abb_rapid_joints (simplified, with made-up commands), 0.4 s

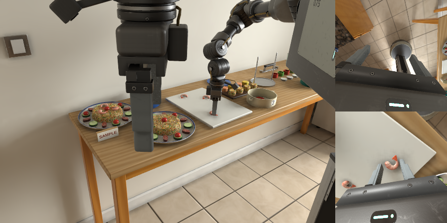R joints 60 73 -103 116 -55 -25 135, 304 -453 35, 0 0 -100, 16 99 0, 47. L joints 139 38 -135 98 -75 35 140, 514 369 441, 0 0 -100, 0 -100 0, 110. Torso joints 888. Camera 477 669 604, 4 -89 -46, -100 -5 1
T_ROB_R: MoveAbsJ [60.2,73.2,-102.6,116.3,-55.0,-24.5,135.2], v10, fine, tool0;
T_ROB_R: g_MoveTo 46.5;
T_ROB_L: MoveAbsJ [139.2,37.9,-134.6,98.5,-74.9,34.9,140.2], v10, fine, tool0;
T_ROB_L: g_MoveTo 110.0;
Set_torso [887.6];

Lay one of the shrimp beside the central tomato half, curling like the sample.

T_ROB_R: MoveAbsJ [58.9,72.3,-102.8,114.6,-53.3,-24.7,133.9], v30, fine, tool0;
T_ROB_R: g_MoveTo 39.5;
T_ROB_L: MoveAbsJ [139.2,37.8,-134.6,98.5,-74.9,34.9,140.3], v10, fine, tool0;
